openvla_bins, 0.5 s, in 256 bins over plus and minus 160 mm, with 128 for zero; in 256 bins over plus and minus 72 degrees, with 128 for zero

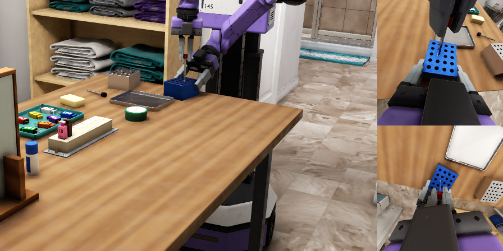R -10 -217 1790, -5 94 33, -100 -4 -3, 15. L -3 -141 1849, -52 71 -48, -81 -23 54, 75. Camera 524, 5 -94 -33

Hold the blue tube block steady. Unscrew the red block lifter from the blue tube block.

128 130 129 125 177 145 75 128 128 128 128 128 128 175
